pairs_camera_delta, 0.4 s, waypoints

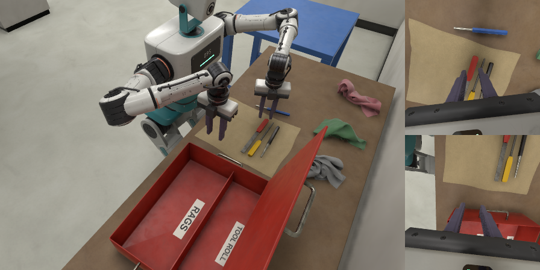R 47 -6 998, 0 65 76, 82 44 -37, 40. L 266 -85 1159, 0 65 76, 99 13 -11, 32. Base. Camera 904, 1 -65 -76

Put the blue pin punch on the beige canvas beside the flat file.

R: position x=+0 y=+0 z=+0 rotation rx=+0.0 ry=+0.0 rz=+0.1 | L: position x=+29 y=-33 z=+19 rotation rx=+0.3 ry=-16.8 rz=-19.3 grip=+3 | base forward=+0 left=+0 turn_left=+0.0
